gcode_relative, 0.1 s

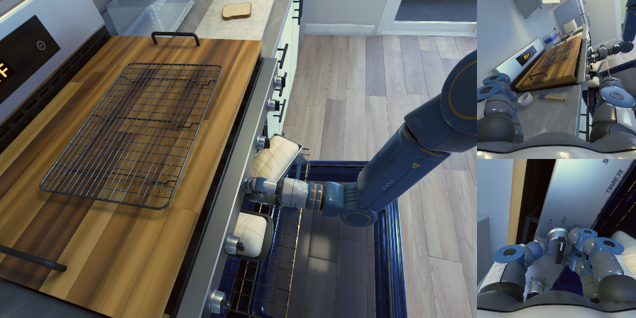R 408 -482 310, 100 1 -1, -1 -31 -95, 21, tips 0 -22 114, 18 24 117, -18 20 116. L 397 100 577, 35 -93 -7, -86 -29 -41, 115, tips 0 72 116, 15 -71 117, -15 -71 117. Camera 311 -215 827, 25 -53 -81, -96 -26 -12

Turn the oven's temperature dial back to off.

T1 G91 G1 X0.0 Y0.5 Z-0.5 A-9.8 B-0.3 C0.1 S6.6
